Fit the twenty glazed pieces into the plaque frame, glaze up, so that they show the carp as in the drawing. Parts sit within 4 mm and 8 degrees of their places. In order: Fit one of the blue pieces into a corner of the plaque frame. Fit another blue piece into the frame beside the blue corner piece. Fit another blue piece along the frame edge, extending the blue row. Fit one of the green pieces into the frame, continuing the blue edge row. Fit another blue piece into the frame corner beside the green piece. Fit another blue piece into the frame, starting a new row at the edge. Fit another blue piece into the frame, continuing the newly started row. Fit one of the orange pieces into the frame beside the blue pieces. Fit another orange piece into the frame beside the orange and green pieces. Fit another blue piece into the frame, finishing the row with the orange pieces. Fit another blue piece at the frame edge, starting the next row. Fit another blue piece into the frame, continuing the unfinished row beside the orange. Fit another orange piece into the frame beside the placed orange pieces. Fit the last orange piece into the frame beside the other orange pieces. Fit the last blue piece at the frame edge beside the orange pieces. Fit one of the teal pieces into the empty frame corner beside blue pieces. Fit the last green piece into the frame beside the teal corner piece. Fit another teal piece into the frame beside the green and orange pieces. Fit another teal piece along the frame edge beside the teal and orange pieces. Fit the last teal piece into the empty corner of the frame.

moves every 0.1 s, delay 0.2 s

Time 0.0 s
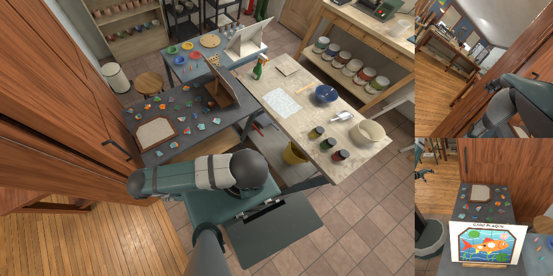C564 R456737271452588494412452498096t515488623i521606624m504606625e445640274

hold
B500500504
B500500516
B500500532
B500500547
R500500499 B500500558
B500500566
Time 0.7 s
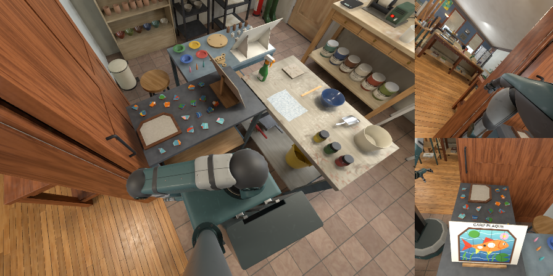C564 R456737271452588494412452498096t515488623i521606624m504606625e445640274

B500500569
B500500570
B500500567
B500500559
B500500549
